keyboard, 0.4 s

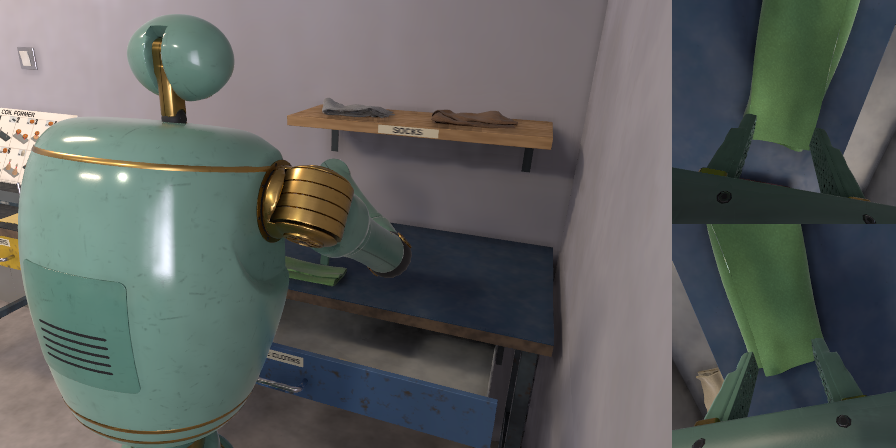R -6 544 1178, -4 100 4, 38 -2 93, 52. L -171 543 1242, 5 100 -1, -38 1 -93, 52. Base. Camera 1390, 1 36 93, 100 -2 0

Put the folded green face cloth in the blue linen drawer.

R> d1 f23 w2 k1 j1 L> f23 w2 k1
